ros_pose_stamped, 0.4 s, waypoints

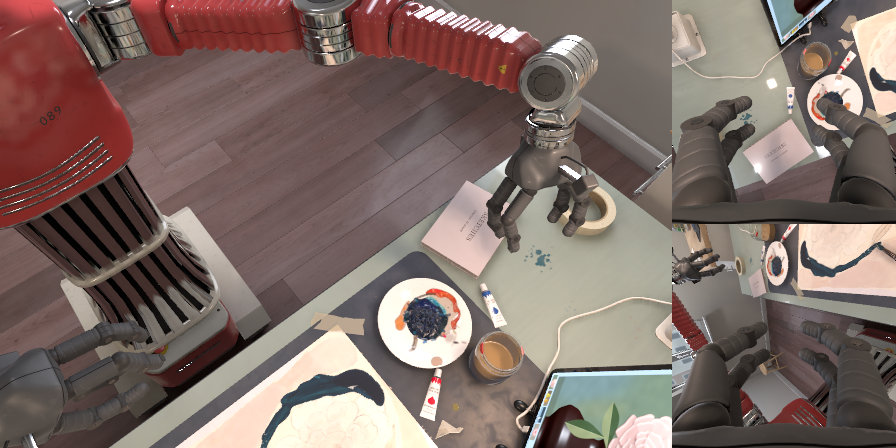R 581 -8 1053, 0 76 -65, 0 -65 -76, 36, tips 18 -26 146, 18 26 146, -18 26 146, -18 -26 146. L 727 533 971, 37 -15 -92, -36 -93 0, 72, tips 18 44 147, 18 -44 147, -18 -44 147, -18 44 147. Camera 834 84 1603, -40 31 -86, 62 79 -1
right_pose: {position: {x: 0.5811, y: -0.0077, z: 1.0531}, orientation: {x: -0.907, y: 0.001, z: 0.002, w: 0.421}}
right_gripper: {position: 0.0359}
right_thumb: {thumb_x: 0.0184, thumb_y: -0.0259, thumb_z: 0.1465}
right_index: {index_x: 0.0184, index_y: 0.0261, index_z: 0.1464}
right_middle: {middle_x: -0.0184, middle_y: 0.0260, middle_z: 0.1464}
right_ring: {ring_x: -0.0184, ring_y: -0.0260, ring_z: 0.1464}
left_pose: {position: {x: 0.7266, y: 0.5332, z: 0.9714}, orientation: {x: 0.962, y: -0.179, z: 0.201, w: 0.038}}
left_gripper: {position: 0.0717}
left_thumb: {thumb_x: 0.0184, thumb_y: 0.0438, thumb_z: 0.1466}
left_index: {index_x: 0.0184, index_y: -0.0439, index_z: 0.1466}
left_middle: {middle_x: -0.0184, middle_y: -0.0439, middle_z: 0.1466}
left_ring: {ring_x: -0.0184, ring_y: 0.0440, ring_z: 0.1466}

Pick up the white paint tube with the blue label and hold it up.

right_pose: {position: {x: 0.5802, y: -0.0071, z: 0.9583}, orientation: {x: -0.907, y: 0.001, z: 0.002, w: 0.421}}
right_gripper: {position: 0.0356}
right_thumb: {thumb_x: 0.0184, thumb_y: -0.0266, thumb_z: 0.1464}
right_index: {index_x: 0.0184, index_y: 0.0256, index_z: 0.1464}
right_middle: {middle_x: -0.0184, middle_y: 0.0256, middle_z: 0.1464}
right_ring: {ring_x: -0.0184, ring_y: -0.0256, ring_z: 0.1464}
left_pose: {position: {x: 0.7257, y: 0.5344, z: 0.8765}, orientation: {x: 0.962, y: -0.180, z: 0.200, w: 0.040}}
left_gripper: {position: 0.0726}
left_thumb: {thumb_x: 0.0184, thumb_y: 0.0439, thumb_z: 0.1471}
left_index: {index_x: 0.0184, index_y: -0.0440, index_z: 0.1459}
left_middle: {middle_x: -0.0184, middle_y: -0.0440, middle_z: 0.1459}
left_ring: {ring_x: -0.0184, ring_y: 0.0440, ring_z: 0.1458}
